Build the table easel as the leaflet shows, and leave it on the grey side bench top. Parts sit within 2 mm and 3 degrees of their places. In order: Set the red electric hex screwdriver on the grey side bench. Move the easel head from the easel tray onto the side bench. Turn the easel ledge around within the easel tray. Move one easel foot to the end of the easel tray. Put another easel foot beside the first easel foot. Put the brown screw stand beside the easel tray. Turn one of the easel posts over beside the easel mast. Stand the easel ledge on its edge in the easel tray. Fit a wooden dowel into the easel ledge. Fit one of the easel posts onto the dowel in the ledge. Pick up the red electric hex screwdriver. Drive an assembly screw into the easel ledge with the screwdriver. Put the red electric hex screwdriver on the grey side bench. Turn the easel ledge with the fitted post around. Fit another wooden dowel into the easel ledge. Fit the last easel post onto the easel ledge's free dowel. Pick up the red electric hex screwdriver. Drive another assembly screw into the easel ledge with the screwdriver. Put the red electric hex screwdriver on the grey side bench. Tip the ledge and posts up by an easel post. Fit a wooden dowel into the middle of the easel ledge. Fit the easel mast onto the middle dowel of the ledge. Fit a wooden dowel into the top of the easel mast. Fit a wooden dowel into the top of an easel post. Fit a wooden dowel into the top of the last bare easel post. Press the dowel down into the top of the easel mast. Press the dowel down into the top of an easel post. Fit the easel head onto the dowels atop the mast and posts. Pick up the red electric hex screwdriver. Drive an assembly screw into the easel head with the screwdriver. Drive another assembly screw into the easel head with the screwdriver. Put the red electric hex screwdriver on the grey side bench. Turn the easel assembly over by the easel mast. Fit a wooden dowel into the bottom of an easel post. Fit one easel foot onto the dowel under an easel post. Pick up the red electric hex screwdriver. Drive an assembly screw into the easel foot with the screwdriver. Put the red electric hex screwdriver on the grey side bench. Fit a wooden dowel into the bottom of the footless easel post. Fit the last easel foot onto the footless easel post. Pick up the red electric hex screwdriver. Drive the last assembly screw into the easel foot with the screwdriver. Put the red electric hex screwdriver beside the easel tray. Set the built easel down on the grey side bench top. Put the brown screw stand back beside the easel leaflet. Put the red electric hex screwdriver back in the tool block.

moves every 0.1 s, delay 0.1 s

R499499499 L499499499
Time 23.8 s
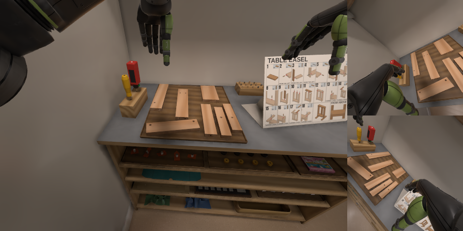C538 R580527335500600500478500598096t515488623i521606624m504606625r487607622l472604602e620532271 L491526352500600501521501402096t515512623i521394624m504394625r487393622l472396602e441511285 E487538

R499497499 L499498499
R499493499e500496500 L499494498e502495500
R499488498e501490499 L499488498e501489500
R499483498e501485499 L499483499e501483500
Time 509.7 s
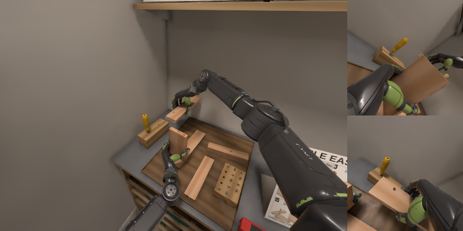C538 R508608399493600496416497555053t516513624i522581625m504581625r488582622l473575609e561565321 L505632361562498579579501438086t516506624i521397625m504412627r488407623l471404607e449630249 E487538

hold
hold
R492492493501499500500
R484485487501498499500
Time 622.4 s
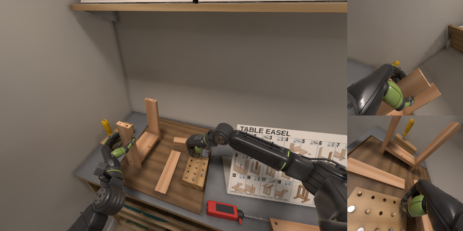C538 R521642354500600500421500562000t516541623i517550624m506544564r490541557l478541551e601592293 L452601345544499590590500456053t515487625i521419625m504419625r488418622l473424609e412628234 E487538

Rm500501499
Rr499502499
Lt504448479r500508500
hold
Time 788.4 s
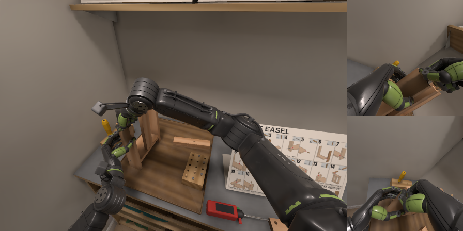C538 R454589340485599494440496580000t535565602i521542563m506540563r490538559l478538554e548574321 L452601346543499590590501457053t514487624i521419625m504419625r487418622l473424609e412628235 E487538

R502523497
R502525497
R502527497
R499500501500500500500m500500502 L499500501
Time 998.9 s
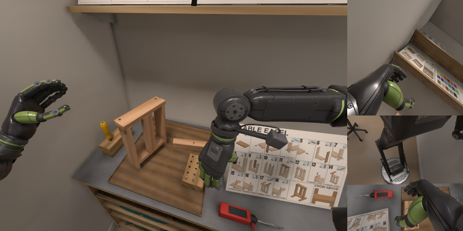C538 R535595305543588522431547445071t515504624i521590626m504590626r487591622l473592608e603540300 L425546329591481537541555427060t515491625i521416625m504415625r488415622l473413609e387611231 E487538

R481481509508512513500e504492493 L501499499
R481481509507512513500
R481481509507511513500
R482482509508511513500
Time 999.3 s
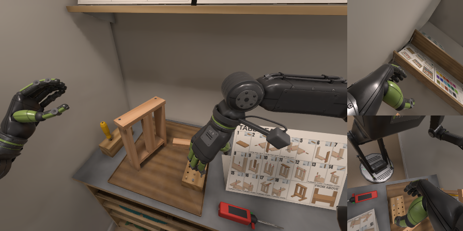C538 R526587309530592525415538464071t515504624i521590626m504590626r487591622l473592608e605537298 L425545329591481537541555427060t515491625i521416625m504415625r488415622l473413609e387611232 E487538

R482482509508511513500
R482482509507512513500
R483483509506512514500
R484486509505511514500
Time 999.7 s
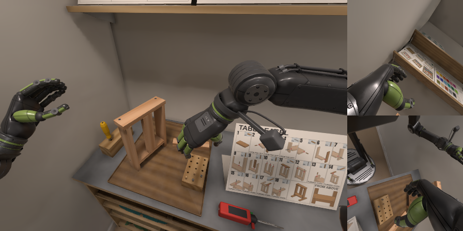C538 R517579314517593532404523484071t515504624i521590626m504590626r487591622l473592608e606536296 L425545329591481537541555427060t515491625i521416625m504415625r488415622l473413609e387611231 E487538

R486488509503511515500
R488491509501510515500
R491493509500510516500
R492495509499510516500
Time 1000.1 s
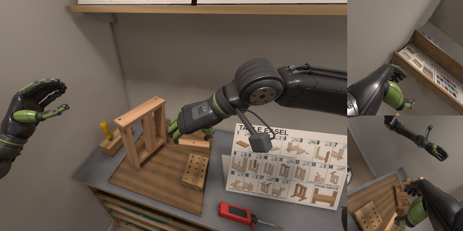C538 R510575319501594533400501501071t515504624i521590626m504590626r487591622l473592608e609539294 L425545329591481537541555427060t515491625i521416625m504415625r488415622l473413609e387611232 E487538

R493497508498509516500
R493497508498508517500e510509491
R494497508498509517500
R494497508497509516500
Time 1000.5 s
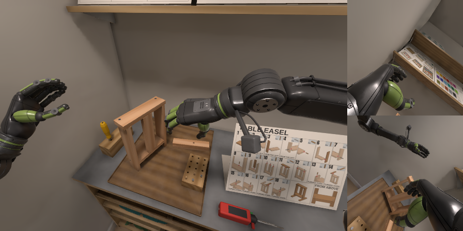C538 R506574323482593532404476515071t515504624i521591626m504590626r487591622l473592608e613543291 L425545329591481537541555427060t515491625i521416625m504415625r488415622l473413609e387611231 E487538

R493498508497509516500
R493498508498509516500
R495499505498506512500
hold
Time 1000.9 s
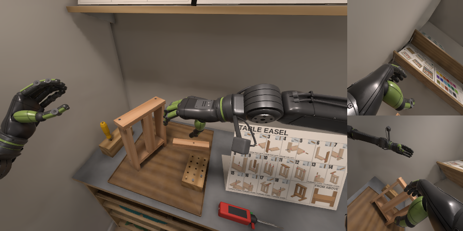C538 R502573327464588531415455529071t515504624i521591626m504590626r487591622l473592608e615548289 L425545329591481537541555427060t515491625i521416625m504415625r488415622l473413609e387611231 E487538

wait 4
R501499499
hold
hold
R500499500500501502500
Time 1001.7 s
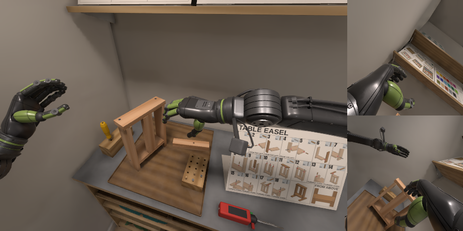C538 R502573327463587531416454530071t515504624i521591626m504590626r487591622l473592608e615548289 L425545329591481537541555427060t515491625i521416625m504415625r488415622l473413609e387611231 E487538

R498498503499504508500
R495498506498507514500 L501499499
R494500507496508516500
R494501507495508516500
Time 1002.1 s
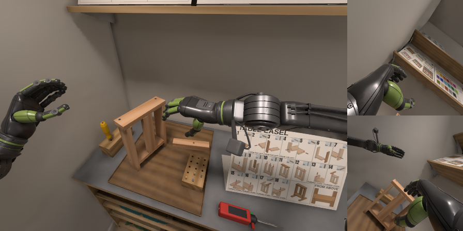C538 R500572329453582532426443537071t515504624i521591626m504590626r487591622l473592608e616553289 L425545329591481537541555427060t515491625i521416625m504415625r488415622l473413609e387611232 E487538

R494502508495508516500
R494503508494508516500
R495504507493507516500
R496505507493507516500
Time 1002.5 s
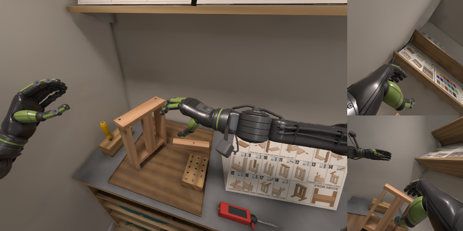C538 R497573333438572532447432550071t515504624i521591626m504590626r487591622l473592608e615562290 L425545329591481537541555427060t515491625i521416625m504415625r488415622l473413609e387611231 E487538

R497506508492507515500 L501498498
R496507508492507515500
R496507508492507516500
R496507507492506516500e491528500
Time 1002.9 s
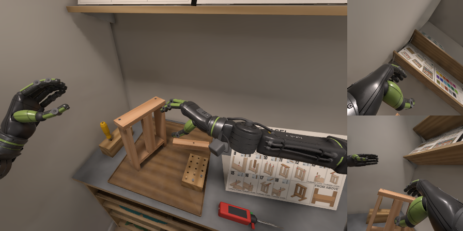C538 R495576337425559531470429563071t515504624i521591626m504590626r487591622l473592608e612575290 L425545329591481537541555427060t515491625i521416625m504415625r488415622l473413609e387611231 E487538

R496507507492506515500
R495506507492507515500 L500499499
R495507507492507516500
R495507507492507516500
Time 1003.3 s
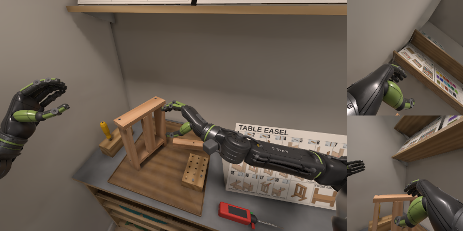C538 R492578341416544532493433574071t515504624i521591626m504590626r487591622l473592608e607588289 L425545329591481537541555427060t515491625i521416625m504415625r488415622l473413609e387611231 E487538

R495507507492507516500
R495507507492507515500
R494509507492507515500e479530494
R493511507492507515500
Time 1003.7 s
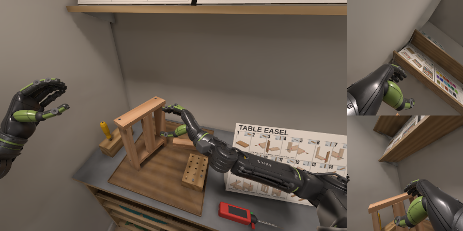C538 R490581345411527537516444581071t515504624i521591626m504590626r487591622l473592608e599602286 L425545329591481537541555427060t515491625i521416625m504415625r488415622l473413609e387611231 E487538

R492516507491508514500
R491521507490509513500
R489528507489509511500
R488533508488509509500e468527486
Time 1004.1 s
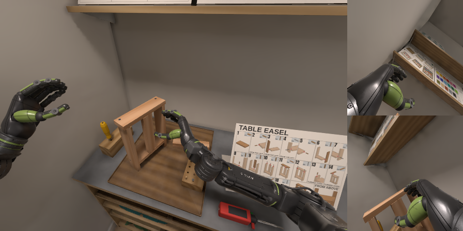C538 R486589349412515545537461585071t515504624i521591626m504590626r487591622l473592608e586617281 L425545329591481537541555427060t515491625i521416625m504415625r488415622l473413609e387611231 E487538

R487536508487510509500e466524487
R487538508487511509500e465522486
R488537507488510508500
R489533507489509507500
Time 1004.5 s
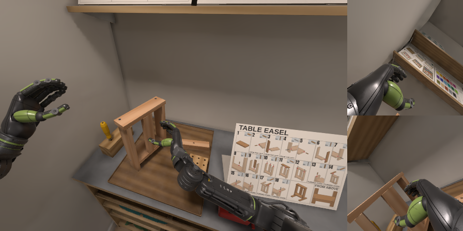C538 R481605354417512555553484583071t515504624i521591626m504590626r487591622l473592608e572627275 L425545329591481537541555427060t515491625i521416625m504415625r488415622l473413609e387611231 E487538

R491526506491507506500
R494518504494505504500
R497511502496504502500
R499506501497502501500
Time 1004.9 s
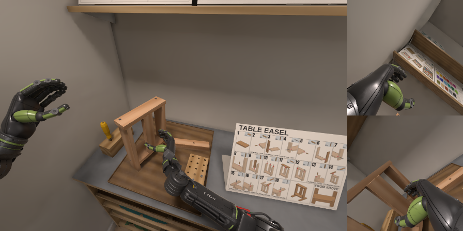C538 R477616357422513561562498579071t515504624i521591626m504590626r487591622l473592608e563630271 L425545329591481537541555427060t515491625i521416625m504415625r488415622l473413609e387611232 E487538

hold
hold
R501499499
hold
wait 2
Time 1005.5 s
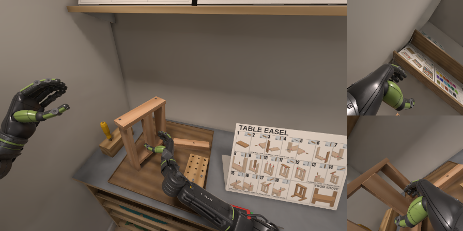C538 R477617357423514562562500578071t515504624i521591626m504590626r487591622l473592608e562630271 L425545329591481537541555427060t515491625i521416625m504415625r488415622l473413609e387611232 E487538

L502499499
L503499499
hold
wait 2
R497498506500501501500e494498507
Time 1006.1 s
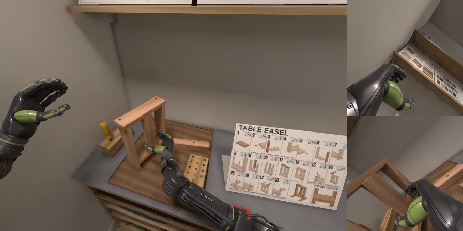C538 R477617357423514562562500578071t515504624i521591626m504590626r487591622l473592608e562630271 L426545329591481537541555427060t515491625i521416625m504415625r488415622l473413609e387611232 E487538

R493498512499502501500e488497511
R489499514e484497511
R487501513500501500500e483497509
R486501513e482497509 L502498499
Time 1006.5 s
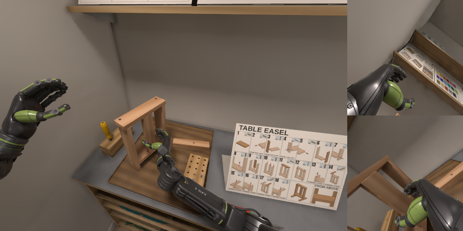C538 R472618363424514563564501577071t515504624i521591626m504590626r487591622l473592608e556629275 L426545329591481537541555427060t515491625i521416625m504415625r488415622l473413609e388611231 E487538

R486502512e483497509
R488501510e485497508
R490501508e487497507 L502499499
R494500505e491497505
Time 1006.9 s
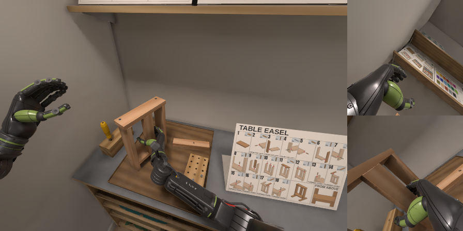C538 R466619368424513563564501577071t515504624i521591626m504590626r487591622l473592608e550628279 L426545329591481537541555427060t515491625i521416625m504415625r488415622l473413609e387611232 E487538

R496500502
R499499501
hold
hold
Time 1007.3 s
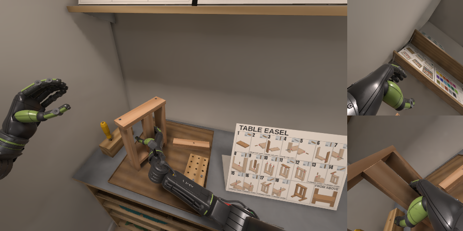C538 R465619369424514563564501577071t515504624i521591626m504590626r487591622l473592608e548627279 L426545329591481537541555427060t515491625i521416625m504415625r488415622l473413609e387611232 E487538

Rt500506500i500496500m500495500r500495500l500492502
Rl500491501
Rt500506500i500496500m500495500r500495500l500492501
Rt500505500i500496500m500495500r500495500l500495500
Rt500505500i500496500m500495500r500495500l500495500
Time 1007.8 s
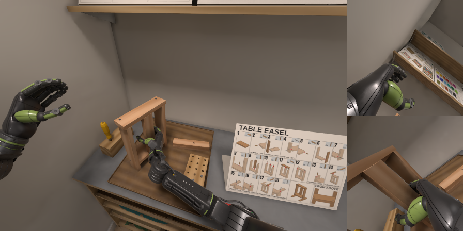C538 R465619369424514563564501577059t515511624i521585626m504583626r487584622l473582609e548627279 L426545329591481537541555427060t515491625i521416625m504415625r488415622l473413609e387611232 E487538

Rt500504500i500496500m500495500r500495500l500495500
Rt500504500i500496500m500495500r500495500l500495500
Rt500504500i500495500m500494500r500495500l500495500
Rt500504500i500495500m500494500r500495500l500495500
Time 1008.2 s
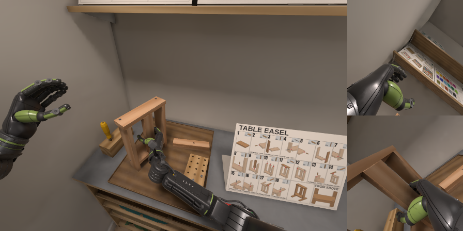C538 R465619369424514563564501577047t515516624i521580626m504576626r487578622l473575609e548627279 L426545329591481537541555427060t515491625i521416625m504415625r488415622l473413609e387611232 E487538

Rt500504500i500495500m500494500r500495500l500495500
Rt500504500i500494500m500494500r500495500l500495500
Rt500504500i500494500m500494500r500494500l500501500
Rt500504500i500494500m500494500r500494500
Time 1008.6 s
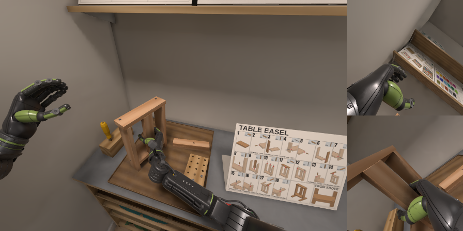C538 R465619369424514563564501577035t515521624i521572626m504569626r487571622l473572609e548627279 L426545329591481537541555427060t515491625i521416625m504415625r488415622l473413609e387611231 E487538

Rt500504500i500494500m500494500r500494500
Rt500504500i500494500m500494500r500494500
Rt500505500i500494500m500494500r500494500
Rt500499500i500494500m500494500r500494500
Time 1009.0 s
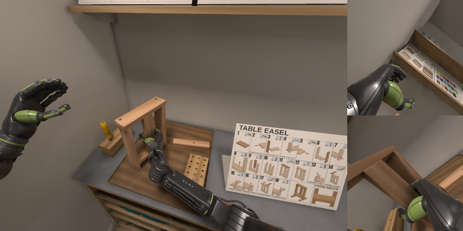C538 R465619369424514563564501577023t515524624i521565626m504561626r487563622l473574609e548627279 L426545329591481537541555427060t515491625i521416625m504415625r488415622l473413609e387611232 E487538

Ri500499500m500494500r500494500
Rm500494500r500494500
Rm500494500r500494500
Rt501511498i500493498m500498498r500498499
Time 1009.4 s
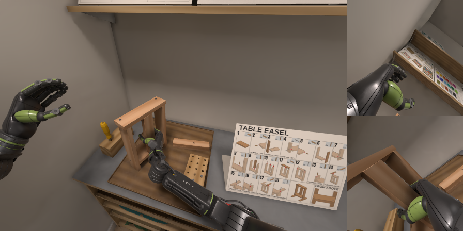C538 R465619369424514563564501577022t515522625i521564626m504553626r487558623l472574609e548627279 L426545329591481537541555427060t515491625i521416625m504415625r488415622l473413609e387611231 E487538

Rt503530491i499483495m500495496r501494498l500499500
Rt505544480i499476490m501491494r501492496l500498500
Rt505543479i499477490m501491495r501491496l500497500
Rt504538482r501490496l501497500
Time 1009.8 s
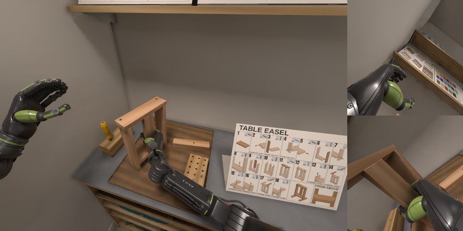C538 R465619369424513563564501577001t517534620i522555622m505546621r487556621l472572609e548627279 L426545329591481537541555427060t515491625i521416625m504415625r488415622l473413609e388611231 E487538

Rt503534484i498483493m500498499r501492497l501496500
hold
hold
Rm500499499r501497499l501496499
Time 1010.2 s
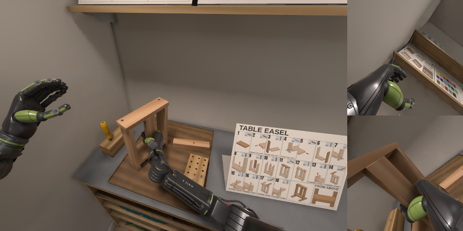C538 R465619369424513563564501577000t517538619i517553621m505544620r488550619l473570609e548627279 L426545329591481537541555427060t515491625i521416625m504415625r488415622l473413609e387611231 E487538

Rt502529486
hold
R501496499
R501489499t501528487l499497500
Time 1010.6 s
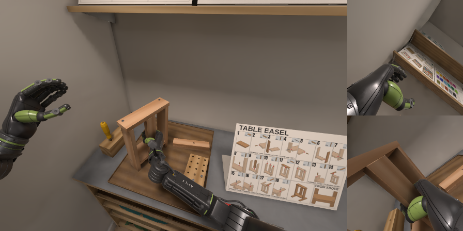C538 R465619369424514564564501577000t517538619i517553621m505543619r488550619l473568609e548627279 L426545329591481537541555427060t515491625i521416625m504415625r488415622l473413609e388611231 E487538

R501481498499499499500
R501474498498496497500
R502472496496493493500t501527488r500499500l501497500
R501475495494491490500e514486524
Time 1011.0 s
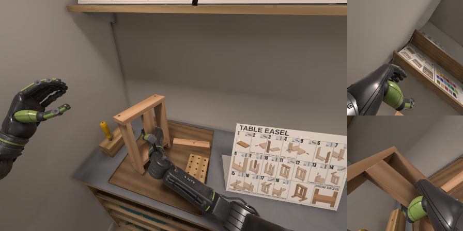C538 R465611367422520559560501580000t516539618i517552621m505544619r489549619l472567609e551625282 L426545329591481537541555427060t515491625i521416625m504415625r488415622l473413609e388611231 E487538

R500479494492489489500e515482528
R500483494492488487500t501526489r500499500l501497500e514480527
R500485493492488487500e512479526
R500487492493488487500e510478525
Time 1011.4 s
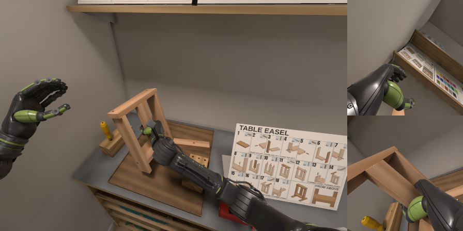C538 R464606364418540541545501589000t516539619i517552621m505544619r488549619l472567609e556618293 L426545329591481537541555427060t515491625i521416625m504415625r488415622l473413609e387611231 E487538

R501489492494488486500e508478523
R501490492494488486500e506478522
R501491492494489486500e504478520
R502492492495489485500e502477519
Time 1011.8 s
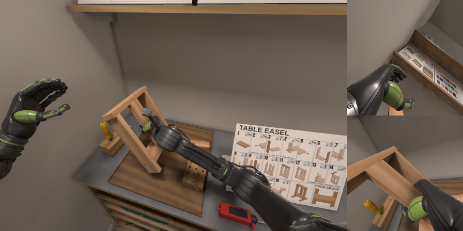C538 R463604360422559523529501596000t516539619i517552621m505544619r488549619l472567609e559609302 L426545329591481537541555427060t515491625i521416625m504415625r488415622l473413609e387611231 E487538

R502492492496488485500e501478518
R501493491497488485500t500526489l501496499e500479517
R501492491498488485500e498479515
R502493492498489485500e497479514
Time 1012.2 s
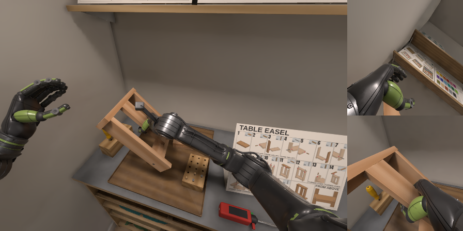C538 R463603356435575507511501599000t516539619i517552621m505544619r488549619l472565608e559600308 L426545329591481537541555427060t515491625i521416625m504415625r488415622l473413609e387611231 E487538

R502494491498489485500e496480513
R502494491499488485500e494481512
R501493491500488485500e493481511
R502494491501489485500t500525490i502486494l500497500e493481510
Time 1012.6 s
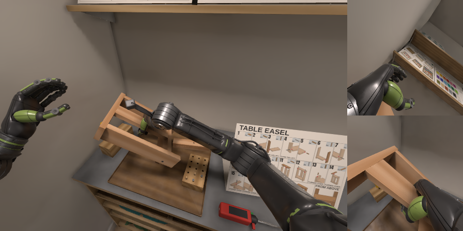C538 R464602352453588496494502600000t516539619i517552621m505544619r488549619l473565608e557593313 L426545329591481537541555427060t515491625i521416625m504415625r488415622l473413609e387611231 E487538

R502494491502489485500e492482509
R502495492502489485500i501487495e492483508
R502496492503489485500i499492498e491484507
R502496492504488486500e492484506
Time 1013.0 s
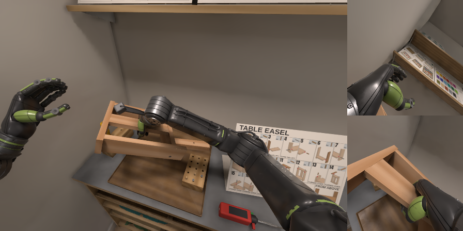C538 R465602348474596493477501597000t516538619i520552621m505544619r488549619l472565608e554586316 L426545329591481537541555427060t515491625i521416625m504415625r488415622l473413609e387611231 E487538

R502496492504488486500i500488496e492484506
R502495492504489486500e491485505
R502496493505489486500e491487504
R502496493506489486500e492487504
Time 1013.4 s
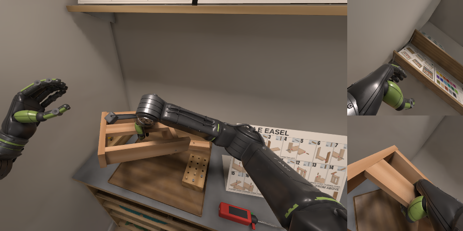C538 R466603345496600497461501592000t516538619i520553622m505544619r488549619l472565608e551581318 L426545329591481537541555427060t515491625i521416625m504415625r488415622l473413609e388611231 E487538

R502497493507489487500e492487504
R501497493507488487500i500486494
R501497494508488487500
R502497495508489488500
